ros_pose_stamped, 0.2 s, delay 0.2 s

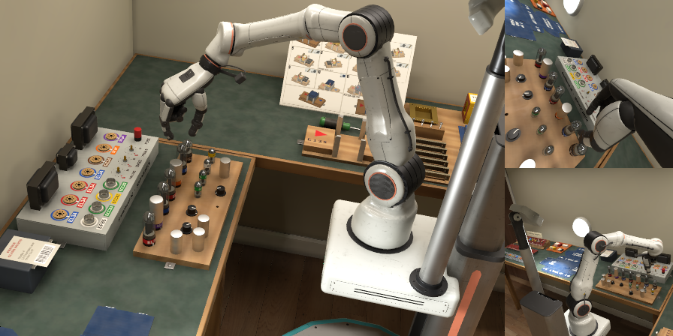R 633 -153 153, 2 -1 -100, 81 58 1, 24, tips 21 35 176, 22 98 178, 9 61 105, -14 57 94, -31 55 84. Base. Camera 232 1339 1152, 10 -81 -58, -98 -19 9
pose: {position: {x: 0.6331, y: -0.1529, z: 0.1532}, orientation: {x: 0.458, y: 0.889, z: 0.002, w: 0.010}}
gripper: {position: 0.0238}
thumb: {thumb_x: 0.0212, thumb_y: 0.0346, thumb_z: 0.1764}
index: {index_x: 0.0216, index_y: 0.0982, index_z: 0.1778}
middle: {middle_x: 0.0089, middle_y: 0.0612, middle_z: 0.1055}
ring: {ring_x: -0.0136, ring_y: 0.0567, ring_z: 0.0938}
little: {little_x: -0.0305, little_y: 0.0550, little_z: 0.0843}
base: {forward: 0.0000, left: 0.0000, turn_left: 0.000}

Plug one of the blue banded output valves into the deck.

pose: {position: {x: 0.6285, y: -0.1509, z: 0.1453}, orientation: {x: 0.415, y: 0.910, z: 0.008, w: 0.003}}
gripper: {position: 0.0235}
thumb: {thumb_x: 0.0208, thumb_y: 0.0351, thumb_z: 0.1759}
index: {index_x: 0.0221, index_y: 0.0981, index_z: 0.1776}
middle: {middle_x: 0.0088, middle_y: 0.0614, middle_z: 0.1058}
ring: {ring_x: -0.0137, ring_y: 0.0568, ring_z: 0.0932}
little: {little_x: -0.0301, little_y: 0.0548, little_z: 0.0835}
